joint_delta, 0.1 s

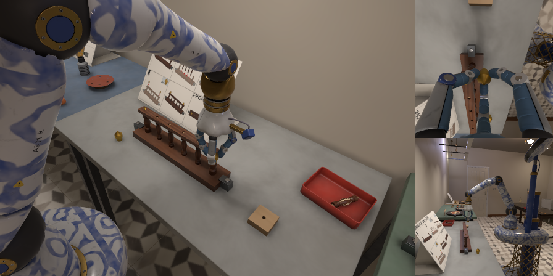R joints 22 21 23 103 -10 58 -151, 498 -24 147, 0 -1 -100, -92 40 0, 21, tips 0 -18 146, 16 10 146, -16 10 146. Torso joints 479. Base. Camera 128 -358 616, 55 54 -64, 72 -70 3

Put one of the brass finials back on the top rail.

R511520542450482541337485t500512495i485491492m515492492
